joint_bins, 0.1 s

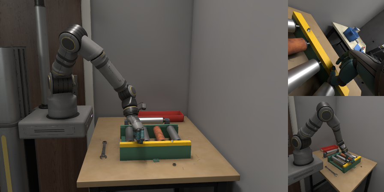R joints 66 38 52 127 81 -54 -49, 405 -193 76, 1 1 -100, 28 -96 0, 14, tips 14 20 91, 14 58 92, 5 37 62. Torso joints 580. Base. Camera 343 -1092 465, 9 97 -21, 100 -9 1

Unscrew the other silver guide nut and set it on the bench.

120 138 126 109 149 107 148 47 128 128 128 128 128 128 128 128 128 128 128 128 128
